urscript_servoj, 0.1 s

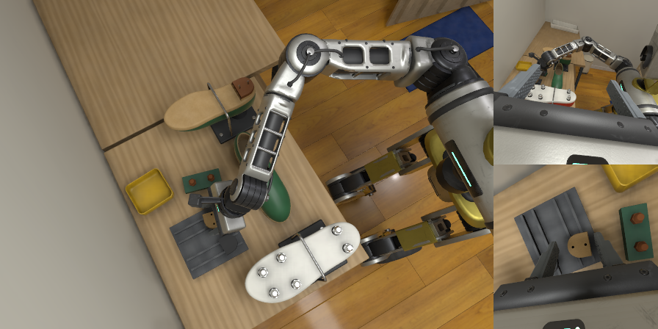R joints 101 21 -108 75 -102 64 63, 623 -107 58, 48 -3 -88, -6 -100 0, 59. L joints 86 59 -27 85 -37 90 -28, 376 244 445, 7 -97 -22, -100 -7 1, 110. Torso joints 309. Base. Camera 561 39 931, -7 -27 -96, -94 34 -2
servoj([1.7581, 0.3626, -1.8819, 1.3077, -1.7840, 1.1225, 1.0976]) # right
rq_move(118) # right
servoj([1.4980, 1.0369, -0.4715, 1.4844, -0.6467, 1.5781, -0.4943]) # left
rq_move(0) # left
set_torso([0.309])
set_base([0.000, 0.000, 0.0000])

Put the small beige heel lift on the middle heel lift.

servoj([1.7312, 0.3635, -1.8943, 1.3110, -1.8103, 1.0986, 1.1169]) # right
